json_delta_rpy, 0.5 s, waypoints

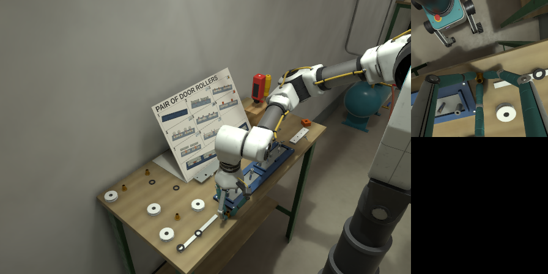R 382 115 14, 0 -1 -100, 79 61 0, 17, tips 0 -14 200, 13 8 199, -14 8 199. Base. Camera 57 681 801, 47 -65 -60, -82 -58 -1

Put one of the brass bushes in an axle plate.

{"arm": {"position": {"x": 0.1, "y": 0.0, "z": 0.1}, "grip": 0.00, "thumb": {"thumb_x": 0.0, "thumb_y": 7.7, "thumb_z": -0.5}, "index": {"index_x": -5.1, "index_y": -3.2, "index_z": -0.7}, "middle": {"middle_x": 6.2, "middle_y": -3.6, "middle_z": 0.0}}, "base": {"forward": 0.0, "left": -0.1, "turn_left": 0.0}}
